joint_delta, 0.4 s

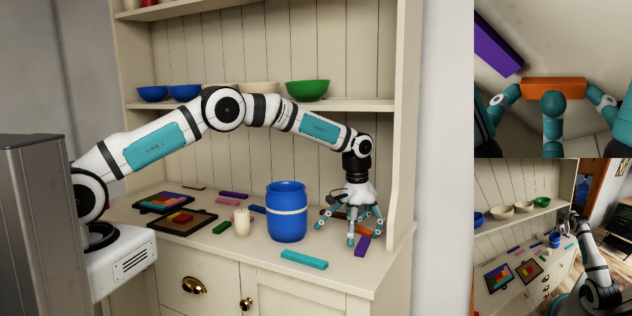R joints 41 60 55 0 62 -41, 606 -475 17, 4 -4 -100, 100 -1 4, 109, tips 0 -119 127, 111 -37 130, 27 38 147, 13 -17 93, -44 -14 147. Torso joints 673. Base. Camera -454 -653 489, 86 46 -23, 45 -89 -6

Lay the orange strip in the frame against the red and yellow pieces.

R519424582507495377498t500500501i500499500m497498501r500500500l505502501 B500500500
